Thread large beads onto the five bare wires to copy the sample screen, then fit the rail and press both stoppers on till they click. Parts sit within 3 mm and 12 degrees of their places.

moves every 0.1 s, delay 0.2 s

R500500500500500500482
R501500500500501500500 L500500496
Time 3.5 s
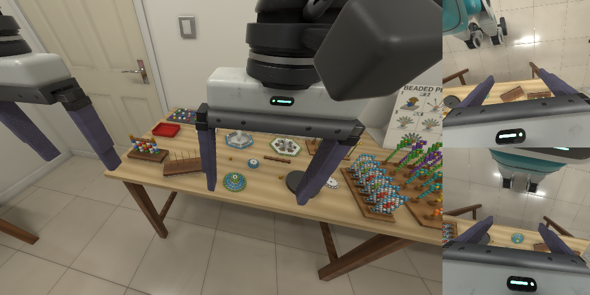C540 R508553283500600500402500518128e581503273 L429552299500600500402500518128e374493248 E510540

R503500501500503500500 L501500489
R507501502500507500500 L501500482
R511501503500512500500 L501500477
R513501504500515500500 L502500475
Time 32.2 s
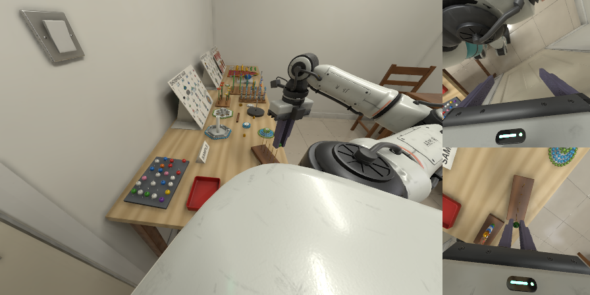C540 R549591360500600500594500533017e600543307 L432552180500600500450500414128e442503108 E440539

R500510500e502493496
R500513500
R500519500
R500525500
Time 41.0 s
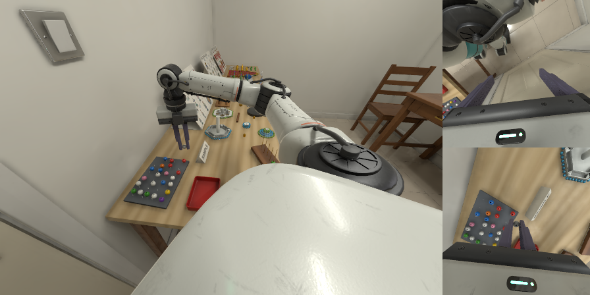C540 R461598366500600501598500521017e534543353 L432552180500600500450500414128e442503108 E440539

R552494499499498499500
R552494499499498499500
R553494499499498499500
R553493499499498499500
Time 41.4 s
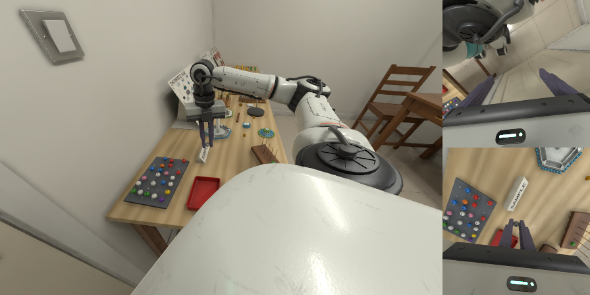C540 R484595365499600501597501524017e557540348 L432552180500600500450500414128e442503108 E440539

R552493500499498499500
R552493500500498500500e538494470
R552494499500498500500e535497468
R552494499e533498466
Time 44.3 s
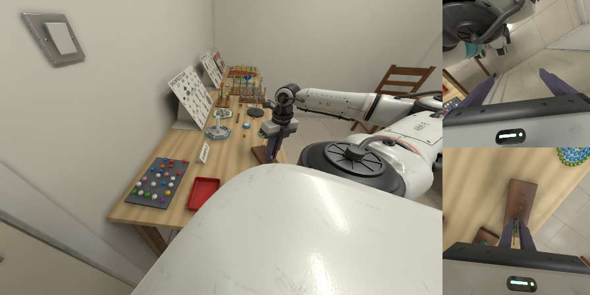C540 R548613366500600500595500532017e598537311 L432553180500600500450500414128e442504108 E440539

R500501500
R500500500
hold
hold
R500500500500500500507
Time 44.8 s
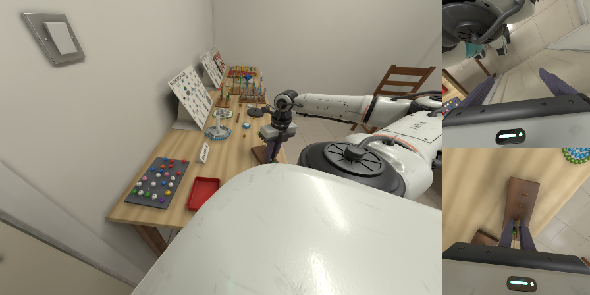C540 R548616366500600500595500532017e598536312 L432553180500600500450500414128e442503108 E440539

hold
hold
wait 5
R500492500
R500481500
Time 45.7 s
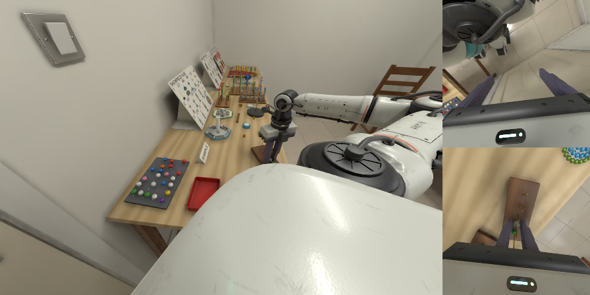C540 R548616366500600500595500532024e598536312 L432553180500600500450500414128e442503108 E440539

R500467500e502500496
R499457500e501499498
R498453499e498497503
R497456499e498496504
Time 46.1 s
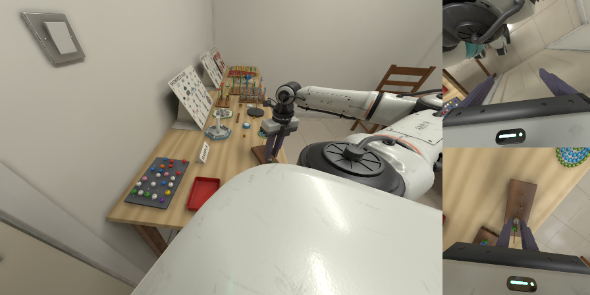C540 R548607366500600500595500532024e599535311 L432552180500600500450500414128e442503108 E440539

R492470497499498500500
R485484495499495500500e495491508
R472495491500491500500e492489512
R461503486500487500500
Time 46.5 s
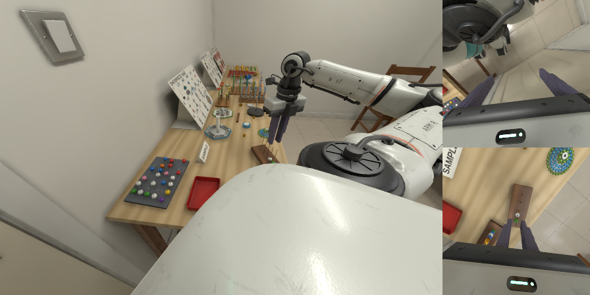C540 R546589365500600500594500533024e598534312 L432552180500600500450500414128e442503108 E440539

R454507484500485500500
R451508484500485500500
R451509483499485500500
R451508483499485501500
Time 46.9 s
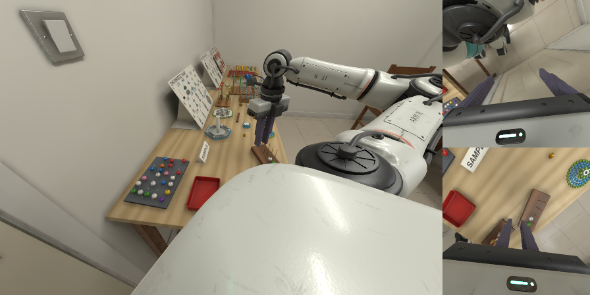C540 R530589360500600501587499550024e593531320 L432552180500600500450500414128e442503108 E440539

R451508483500485501500
R450509483500485501500
R450508483500485501500
R451508483500485500500
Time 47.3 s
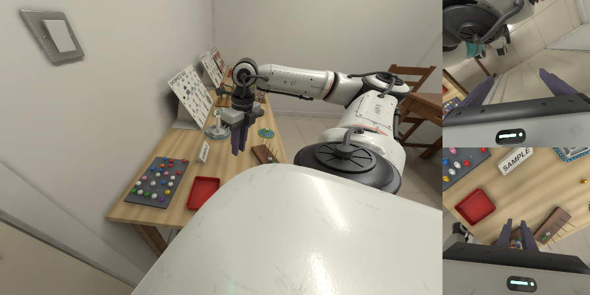C540 R508593352501600500573500569024e580534334 L432552180500600500450500414128e442503108 E440539

R451508484500485500500
R451508483500485501500e450510521
R451509483500485501500e451506516
R451508484500485501500e448508511
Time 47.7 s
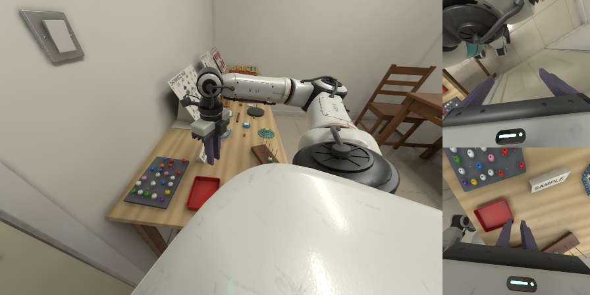C540 R485596345501600500555499584024e559540347 L432552180500600500450500414128e442503108 E440539

R451508483500485501500e447511507
R451509483500485501500e448510503
R451508483500485501500e448508499
R451508483500485501500e449506495
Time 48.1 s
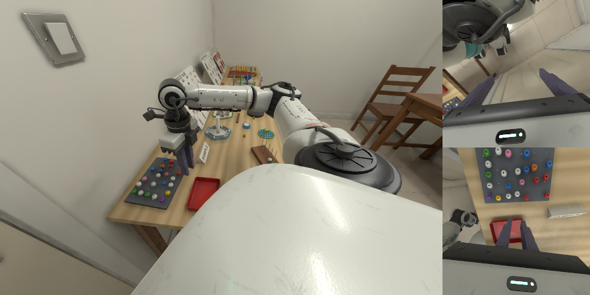C540 R463601337501600500534500594024e536545353 L432553180500600500450500414128e442503108 E440539

R456508485500485501500e456503493
R463508488500486501500e464502492
R471507491500489501500e472504492
R478508493500493501500
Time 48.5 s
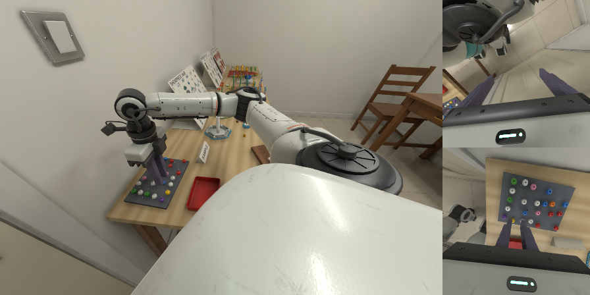C540 R442604329501600500511500599024e513547351 L432552180500600500450500414128e442503108 E440539

R484513495500496501500
R487517496
R492514498
R498508499
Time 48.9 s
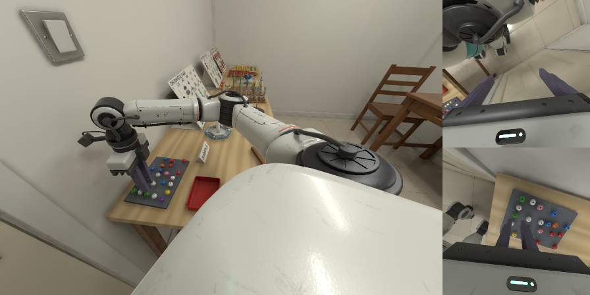C540 R432608326501600500498500600024e503549348 L432552180500600500450500414128e442503108 E440539

hold
hold
hold
hold
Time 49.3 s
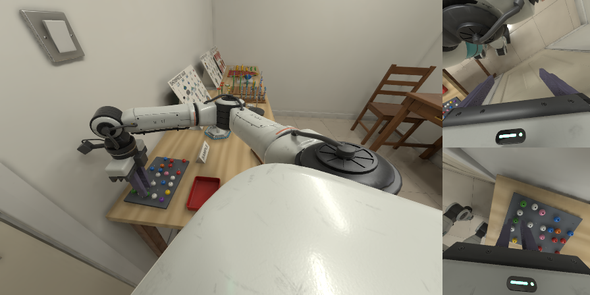C540 R430613325500600500498500600024e501550347 L432552180500600500450500414128e442503108 E440539

R500500500
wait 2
R500504499
R500508498
R500511499
R500511499
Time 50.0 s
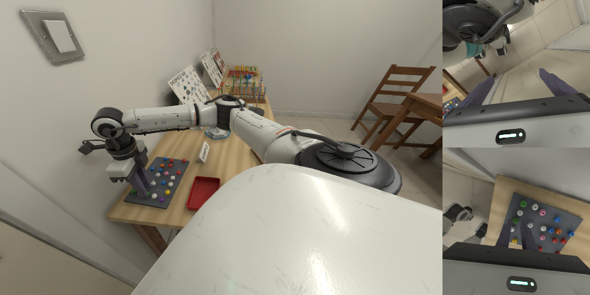C540 R430614325500600500498500600024e501551347 L432552180500600500450500414128e442503108 E440539

R500510500
R500507500
hold
R500501500
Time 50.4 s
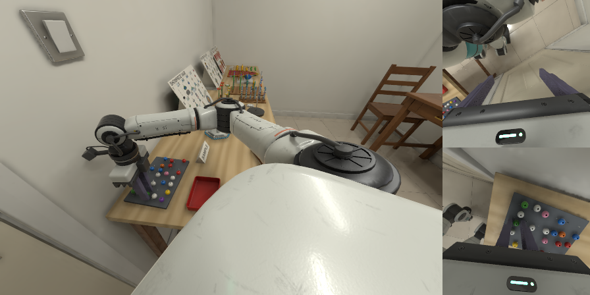C540 R430618325500600500498500600024e501553347 L432552180500600500450500414128e442503108 E440539

R500500500500500500491
hold
R500500500
hold
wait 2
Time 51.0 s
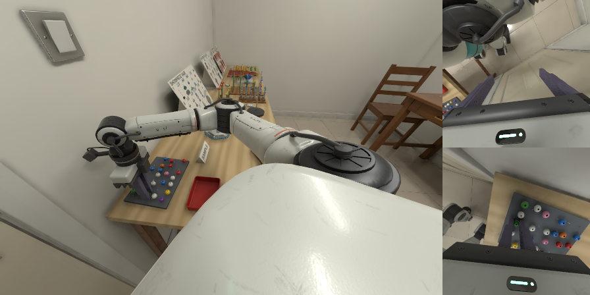C540 R430619325500600500498500600017e501553347 L432552180500600500450500414128e442503108 E440539

R500492500500500500497
R501482500
R504471502
R509464505500501500500
R513471507500503500500
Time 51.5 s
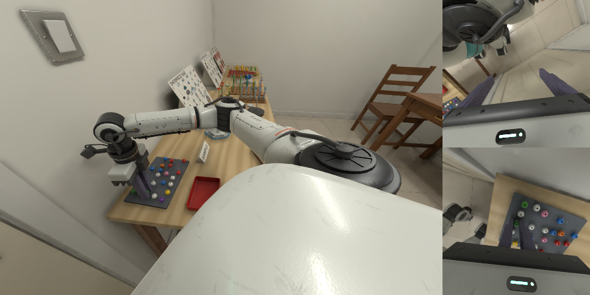C540 R430615325500600500498500600017e501551347 L432552180500600500450500414128e442503108 E440539

R517482509500505500500
R526488513500509499500
R536490518500513499500
R542492521500515500500
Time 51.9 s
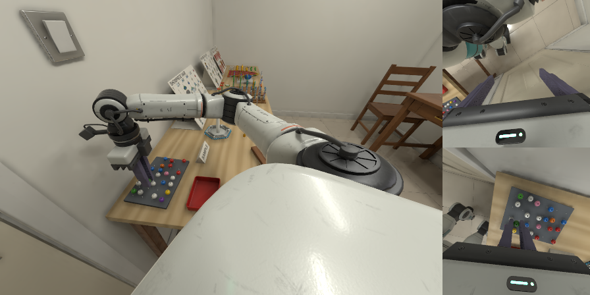C540 R435603328499600500503500600017e507547349 L432552180500600500450500414128e442503108 E440539

R545493523500515500500
R546493524500515499500
R546493523499515499500
R546493523499515499500
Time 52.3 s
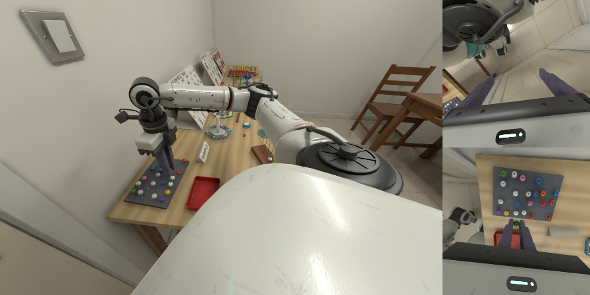C540 R453599337499600501524500597017e526545353 L432552180500600500450500414128e442503108 E440539

R546493524500514499500
R546493524500514499500
R546493523500515499500
R546493524500515499500
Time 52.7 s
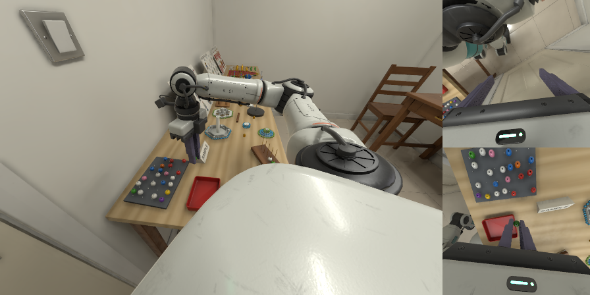C540 R474595348499600500546500589017e548541351 L432552180500600500450500414128e442503108 E440539

R546492524500514500500
R546492524500515500500
R546493523500515499500
R546493523500514499500e527498481
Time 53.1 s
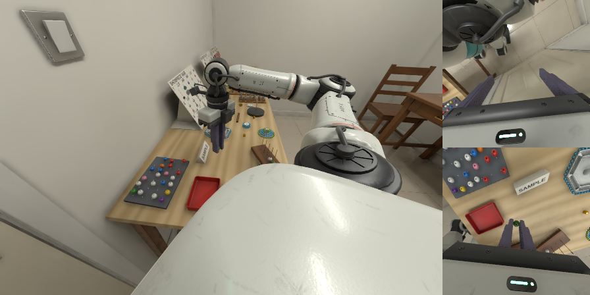C540 R495592358499600500565500576017e568537343 L432552180500600500450500414128e442503108 E440539

R546493524500514499500e525499480
R546493524500515500500
R546493524500515499500
R542493522501515499500
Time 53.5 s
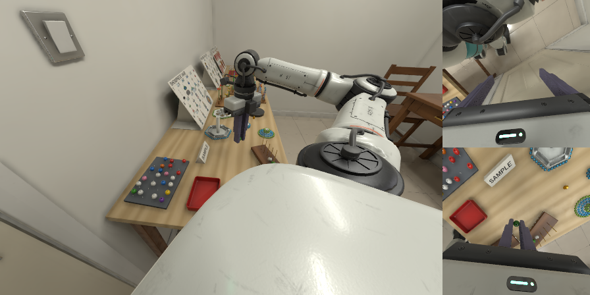C540 R515589369499600500580501560017e581535334 L432552180500600500450500414128e442503108 E440539

R538495519501514499500
R529497515500512499500
R520500511500508499500
R516506509501504500500e503502497
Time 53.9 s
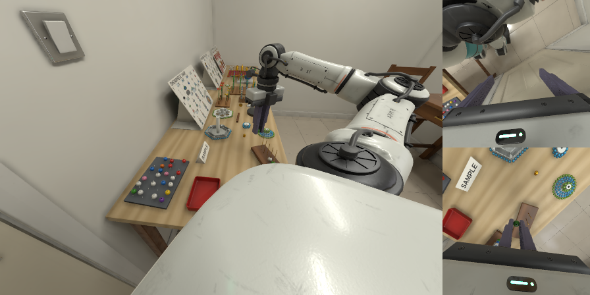C540 R535586378500600500592500540017e588533327 L432552180500600500450500414128e442503108 E440539

R515511507
R509510504
R503506502500500499500
hold
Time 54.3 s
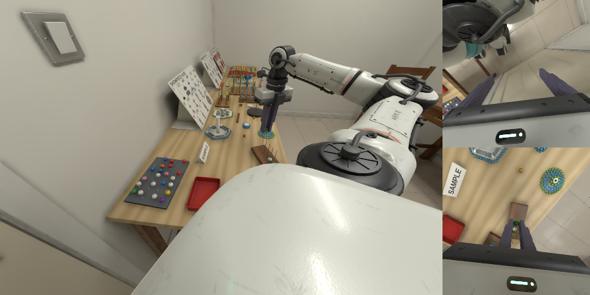C540 R543589382499600500595501532017e590534325 L432553180500600500450500414128e442503108 E440539

R499501500
hold
hold
hold
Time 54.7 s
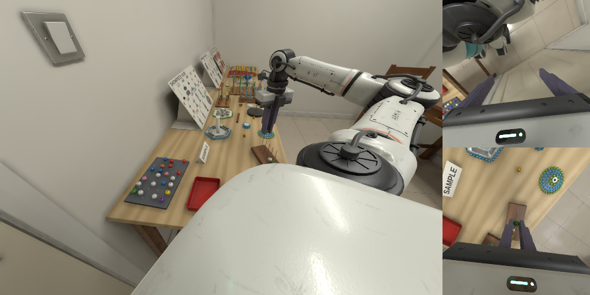C540 R543591383500600500595500532017e589534325 L432553180500600500450500414128e442503108 E440539

R499505502
R498510504
R499512503
R500511501
R500512500
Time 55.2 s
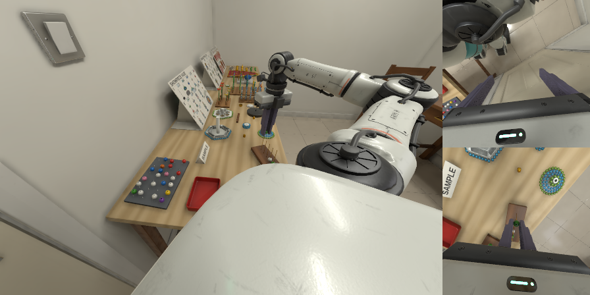C540 R543593384500600500595500532017e589534325 L432553180500600500450500414128e442503108 E440539

R500516500
R500523500
R500529500e501503499
R500531500e501504499
